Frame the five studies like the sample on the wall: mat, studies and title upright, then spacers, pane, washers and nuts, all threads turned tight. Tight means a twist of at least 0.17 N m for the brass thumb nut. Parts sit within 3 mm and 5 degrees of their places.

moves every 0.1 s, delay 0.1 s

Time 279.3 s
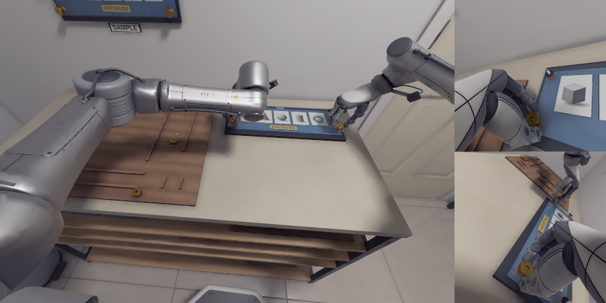C548 R600615385500600502400500495021t516533634i526572636m507569636r490543571e623556303 L503615393501600500566499425022t515469635i526431636m506431636r490456571e436557340

R498498497499506499500t500508497i499494498m500497498r500500497 L499497498501505501500t501491498i499504499m500503498r500500499
R499498497500528499500t501513495i499491497m499494497 L499498498500527500500t501486496i499506498m500505497r500500497
R500498497500543500500t501513496i499492498r500500497 L499498499500543500500t501485495i499507498m500506497e462491498
R499497498500551500500t501513496i499492498m500494498r500500497 L498498499500551500500t501485495i499509497m500508497r500500497
R499497498500555500500t501512496r500500497 L498498499500554499500t501486496r500500497e452490493
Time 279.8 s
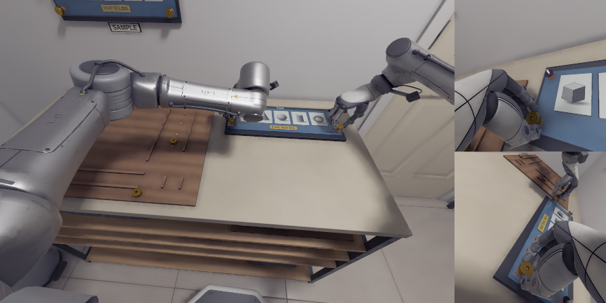C548 R600615385501600500401501514017t516536633i526570635m506567634r490543568e628556298 L503615392500600500551500414018t516466634i526432635m506433635r490456568e432553340

R498498498501553501500t500512497i498491498r500500497 L498498499500552499500t501486496
R498498498502548501500t500512496r500500497 L498497499500548499500t501486496r499500497
R497498498502544501500t500512496r500501497 L499498500500545498500t501486496r499500497e471492492
R497498498501545501500t501513496m499497499r500501497e506507489 L499498500500545498500t501486496
R497498499501546501500t501514496i499493498 L498498499500546499500t501486496r500499497
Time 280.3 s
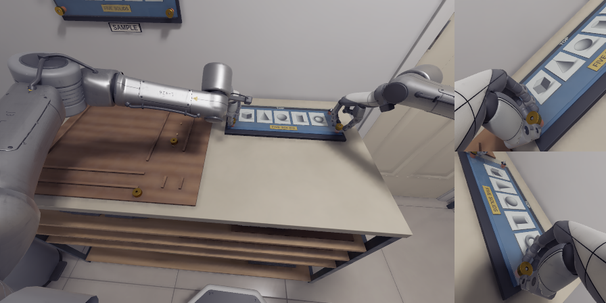C548 R601615385501600499450502587016t516535634i526569635m507566634r490544564e641550281 L503615393499600500464500407017t516466634i526432635m506433635r489456564e412548336

R497498500502544500500t501514496r499501498 L498498499499544499500t501486496
R497498500502540499500t501514496 L499498499499540498500t501486496
R497498500501538500500t501515495r500502499 L499498500500537498500t500486496r500498499e509497503
R498498501500539500500t501515495e485512522 L499497500500538499500t500486496e510523506
R497498501500541499500t501515495 L499497500500541500500t500486496e517537506
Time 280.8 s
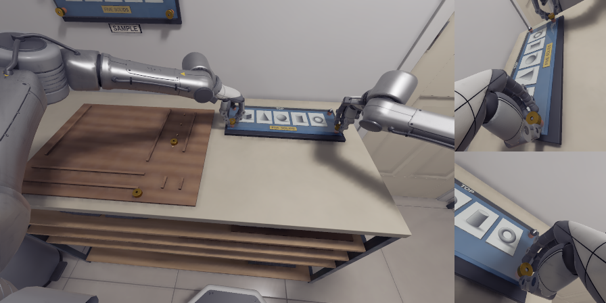C548 R600615384500600500525501597016t516534634i526568635m506565634r489545561e640558283 L503615393500600500409500458017t516466634i526432635m506433635r489455561e409540336

R497498501500545499500t501515495 L499498499500545500500t500486496
R498498501500549499500t501515495 L499498499499550499500t500486496m500507498
R498498500499548499500t500509498i499496499m500499500 L500498498499549499500t500492498i499505499m500504499
R498497500499540499500t500502500i500499500e469508532 L500498498500540500500t500499500i500501500m500501500
R498497500499527499500t500499500i500501500m500501500 L500497497500527501500t500501500i500499500m500500499
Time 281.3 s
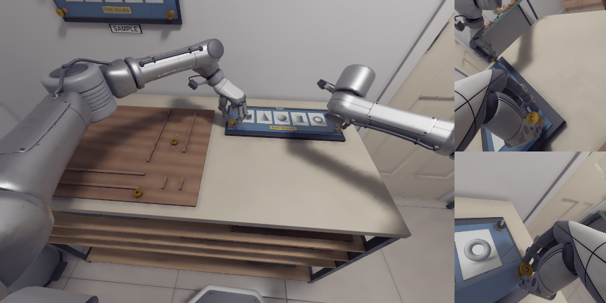C548 R600616385499600500588501547017t516534634i526568635m506565634r489546560e628565297 L503616393501600499408501539017t516466634i526432635m506433635r489453560e426555339

R499498499499513499500 L499497497500513501500m500499500
Ri500502500m500501500 Lt500500499i500499500
R498499498499501500500t500500499m500501500 Li500498500m500499500
R498499499499497500500t500497500i500504500m500504500 L499499499500496501500t500503499i500495500m500496499e501497499
R499499499500487500500i500502500 L499500499500487501500t499504500i500496500m500495499e488497499
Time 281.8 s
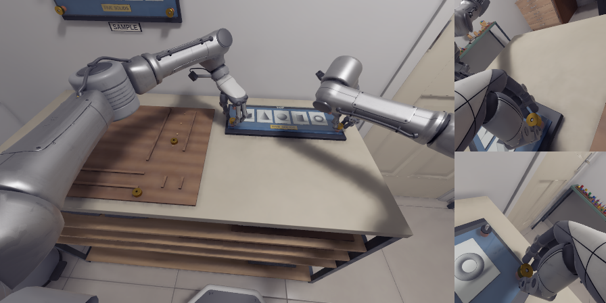C548 R600614385500600500597500524021t515532634i526570635m506567635r489546560e622564302 L503614393501600499420501560022t515469634i526431635m506431636r489453560e436555340

R500499499500475500500m500503499 L499499499501475500500i500498500m500496500
R500498498500463500500i500501500m500503500r500498505 L498499499501461500500r500502504
R499498498500456500500t500499500r500497507 L498498499500453500500r500501506e453488491
R500498498500455500500m501502501r500497507 L498499498500453499500i500499500r500501506
R500499498500456501500r500499506 L499499498501455499500r500501506
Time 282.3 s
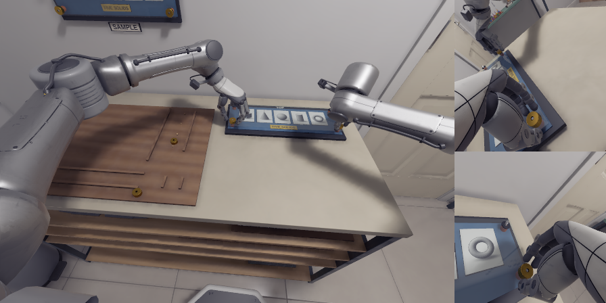C548 R600614385501600499574500568028t515529634i526573635m506572634r489544565e632561293 L503614393499600499401499512030t515473634i526427635m506426635r489455564e418551338

R500499498501459501500e519490475 L499500498501458499500
R501499499501461501500 L500500498501460499500r500502504e485502495
R500499499500460501500r500500501e508495490 L501499498501459499500r500501502e490524496
R500498499500455501500r500500501e507484491 L500500498501454499500
R501498499501453501500 L500499499501451499500
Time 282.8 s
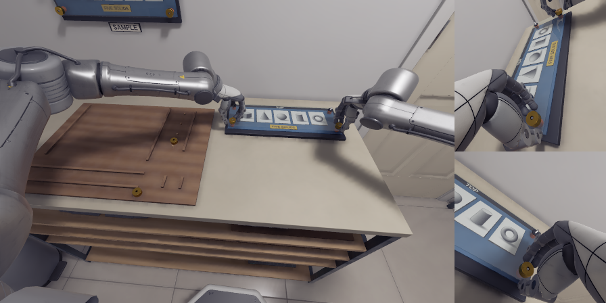C548 R600614385501600498507501600029t515528634i526573635m507573635r489543571e641556282 L503614393499600499421499439030t515473634i526426635m506426635r489457571e407548335

R502497500501454501500m500501500 L501499499501452500500
R501497500500455501500 L501499499501453500500
R499498500500454501500 L501499499501452501500
R498498500500455501500 L500499499501454501500
R497498499500463501500 L500498499501462501500e536505507
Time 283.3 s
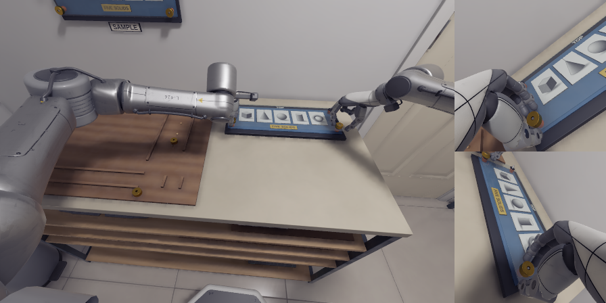C548 R601614385502600500430501571029t515528634i526574635m507574635r489543571e640550284 L503614393501600499497499400030t515473634i526426635m506426635r489457571e417557337

R497497499500473501500 L500499498501472501500
R498497499500485501500 L499498498501485501500
hold
hold
hold
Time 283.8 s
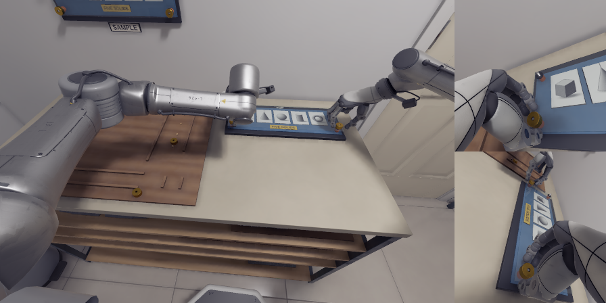C548 R600614385500600501407500537029t515528634i526574635m507574635r489543571e634554292 L503614393501600501538500408030t515473634i526426635m506426635r489457571e427559339

R498499499t500501500i500499500m500499500 L500500500t500499500i500502500m500502500
Rt501504500i500496500m500496500 Lt501496500i500505500m500505500
R498499499i500496500
Rt501504500i500496500m500496500 L500499499t501496500i500505500m500505500
Rt500503500i500495500m500496500 Lt501497500i500504500m500504500
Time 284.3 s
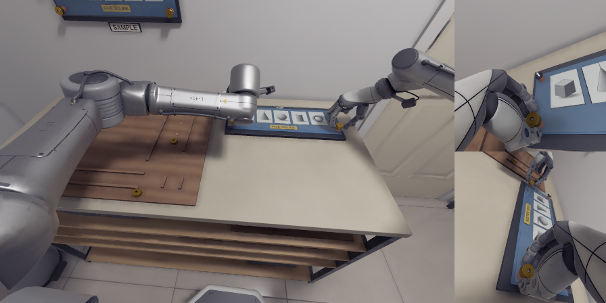C548 R600614385500600501407500537023t515531634i526571635m507571635r489543571e633554292 L504614393500600501538500407023t515470634i526430635m506430635r489457571e428559339

Rt500503500m500496500 L499499499t500497500m501500500
Rt500502500i499500500m500499500 Lt500501500i499501500m500501499
Rt500506498i499499499m500498499r500500498 Lt500495499i499503499m500504498r500500499
R499499499500504499500t501511497i499497499m499496498r500500497 L499499499500503500500t501489497i499506498m500507497r500500497
R499499499499522499500t501518494i499492497m499492496r500500497 L499499499500521500500t501488497
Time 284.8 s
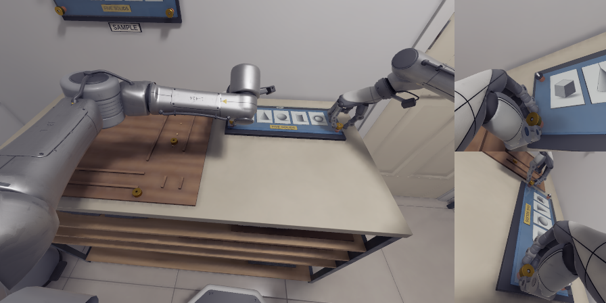C548 R600614385500600501407500538019t516533634i525568635m507569635r489543570e633554292 L504614393500600501537501407019t516468634i526433635m507432635r489457571e428559339

R500499499500540499500t502520493i499490497m499490496r500500497 L499499499500540500500t501485495i499508497m500508497r500500497e466494494
R499498498501546500500t502521492r500500497 L498498499500546499500t501481494i498509497m499509497r500500497
R499498498501545500500t502523491i498488496m500489495r500500497 L498498499500545499500t502479493i498510497m499511496r500500497
R498498499501536501500t502524490i498487495m500488494r500500497 L499498500500536499500t502477492i498512496m499512495r500499497
R498498499501519500500t501524491r500501497 L499498500500520499500t502474490i498514495m500513494r500499497e487495496
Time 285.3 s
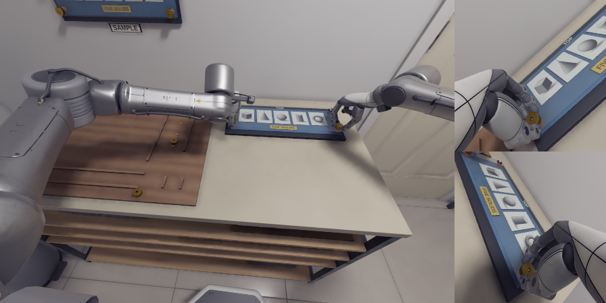C548 R600615385501600499453502588016t516536633i526567635m506568635r489543565e641549282 L504615393499600500470500405016t516466634i526434635m506434635r489457566e414556336

R499498499501506500500t501524491r500501497 Lt502474490r500499497
Rt501524491r500501497 L499498499t502474490r500499497
Rt501524490i497488496r500501498 Lt502474490m500512495
R499498499500508500500t501524490 L499498499500508499500t502474490r500499498
R499498499500525500500t501524490m500488495r500502499 L499498499500525499500t502474490r500499499
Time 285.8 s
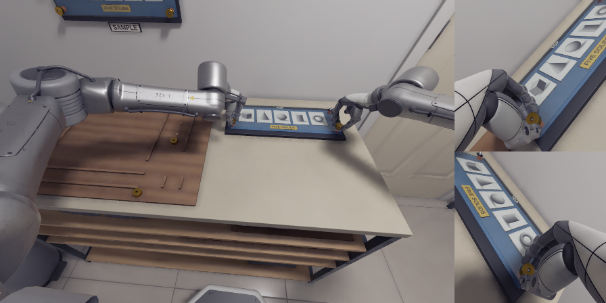C548 R600615385500600500463501593016t516536633i526567635m507568634r489545561e642549280 L504614393500600500459500409015t516466634i526435635m506434635r489455561e410555335

R498498499500538499500t500518494i498491497m500491497 L499499499500539500500t502474489r500499499
R498498499501542499500t500517494e495510506 L499499499500543500500t502474490e498478500
R499498499501536500500t501521492i498489496m499489495e491518513 L499498500500536499500t502474490
R499498499500520500500t501524490i498487495m499487494 L499498499500520499500t502474490
Rt501524490 L499498499500507499500t502474490
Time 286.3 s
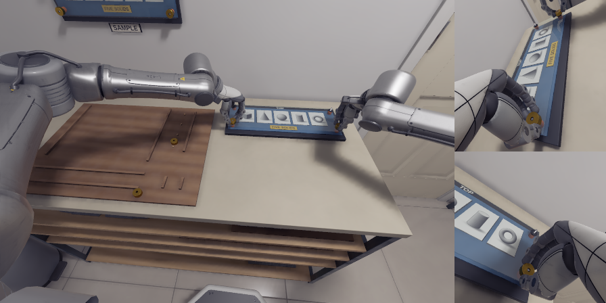C548 R600615385500600500524500597016t516536633i526567635m507568635r489547560e640555282 L503615393500600500414500449015t516466633i526434635m506435635r489454560e407547335

R499497499500501499500t500521492i498488496m500489495 Lt502474490
Rt501524491i498487496m500488495 Lt502474490
Rt501524491 Lt501474490
Rt501524491 Lt501474490
Rt500524491 Lt501474490
Rt500524491 Lt501474490
R498497498t500524491 Lt501474490
Rt500524491 Lt501474490
Rt500523491m499487494 Lt501474490
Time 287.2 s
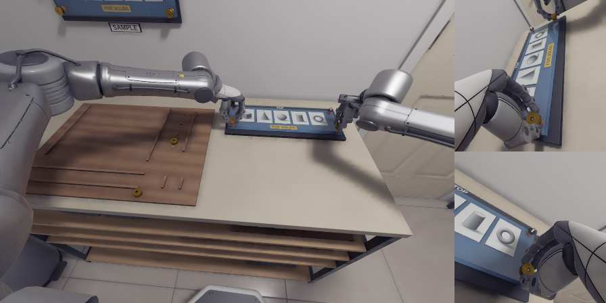C548 R600615385500600500526500597016t516536633i527567635m507569635r489547560e640556283 L503615393501600500413500450015t516466633i526434635m506435635r489454560e407547335

Rt500523491 Lt501474490
R499497499500501500500t500523491 L500498499500502500500t501474490
R499497499500514500500t500523491 L499498499500514500500t501474490
R498497499500530500500t500523491 L499499500500531500500t501474490
R498497499500540500500t500523491e479510528 L499499500500541500500t501475490
R498497499500543500500t500523491 L500498498500544500500t501475490i497516494m500510495
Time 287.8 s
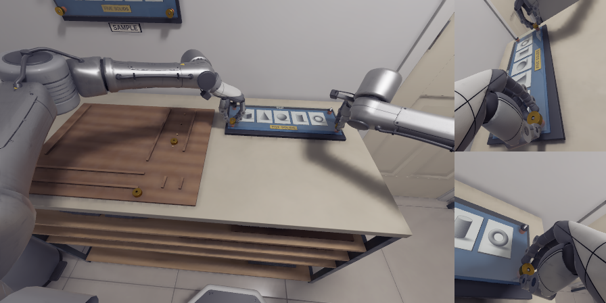C548 R599615385500600500552501586016t516536633i527567635m507569635r489547560e637558286 L503615394500600500403500477015t516465633i526432635m506436634r489454560e409547335

R499496498500532499500t500523491 L500498496500532499500t501475490
R499496498500515499500t500524491 L501497495500515499500t501476491i496518494m500507496
Rt500524491 Lt501474490i496521493m500506498
Rt500524491i497489496 Lt501474490
Rt500524491 L499498498t501474490
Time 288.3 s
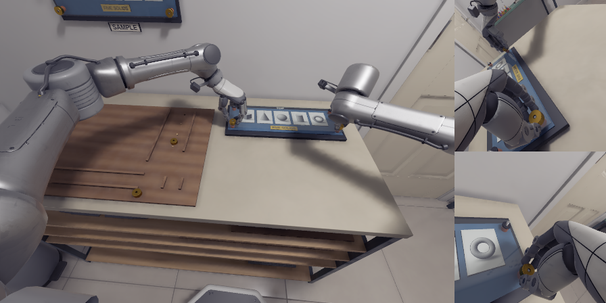C548 R599615384500600500579500561016t516535633i527566635m507569635r489547560e631561294 L503615393501600500401501513013t516464633i526431636m507440633r489454560e418552337

R499497499500510500500t500524491 Lt501474491i497520493m500504498
R499497499500527500500t500524491e479504522 Lt500476491i497519493m500503498
R499497499499540500500t500524491m499486494e470502530 Lt500478492i497518494
R498497498499544499500t500523491e466491534 Lt500479493i497516495m500502499
R499497498499535499500t500523491e473485526 Lt499481493
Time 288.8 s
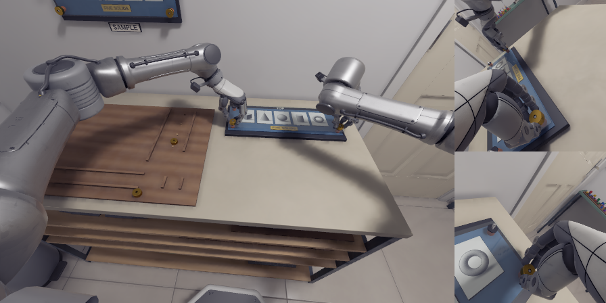C548 R599615385499600500597501524015t516536633i526565634m507570635r489547560e624562301 L504615393501600500401501513013t516464633i526431636m507440634r489454560e418552337

R499497498500517499500t500523491m499484493 Lt499481493i497518494m500501499
R500497497500505499500t500525490i498490496m499481492 Lt499482494
Rt500521492i498493498m499482493 Lt499482494
R499497498t500524490i498492497m499481492 Lt499482494
Rt500519493i498494498m500486494 Lt499486496i498513496m500501500
Rt500506498i500498499m500495498 Lt500495499i499505499
